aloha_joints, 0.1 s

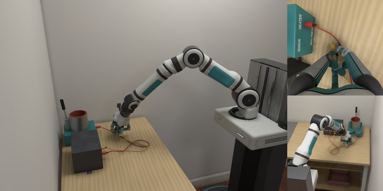R joints 21 48 86 141 -22 60, 713 -312 44, 34 -38 -86, -57 64 -51, 39, tips 0 28 100, 10 -2 149, 16 22 108, -16 21 108, -11 -1 149. Torso joints 642. Base. Camera 906 969 773, -26 -89 -37, -96 28 -1
[0.366, 0.839, 1.506, 2.467, -0.384, 1.053, 0.24, 0.000, 0.028, 0.100, 0.010, -0.002, 0.149, 0.016, 0.022, 0.108, -0.016, 0.021, 0.108, -0.011, -0.001, 0.149, 0.642, 0.000, 0.000, 0.000]

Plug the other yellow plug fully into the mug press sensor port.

[0.365, 0.833, 1.507, 2.475, -0.388, 1.046, 0.24, 0.000, 0.028, 0.100, -0.001, 0.000, 0.143, 0.016, 0.022, 0.109, -0.016, 0.022, 0.109, 0.000, -0.001, 0.144, 0.642, 0.000, 0.000, 0.000]
